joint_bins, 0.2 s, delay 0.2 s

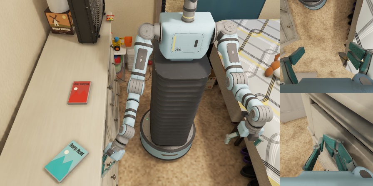R joints 46 12 33 -36 -36 -132, 638 -438 73, 63 -53 -56, -57 -81 12, 15. L joints 67 0 46 0 -113 0, 552 213 199, 0 0 -100, 0 100 0, 120. Torso joints 369. Camera 1007 -251 1087, -65 0 -76, 1 100 -1

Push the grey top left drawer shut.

120 119 146 124 115 128 30 127 129 129 129 127 128 255 128
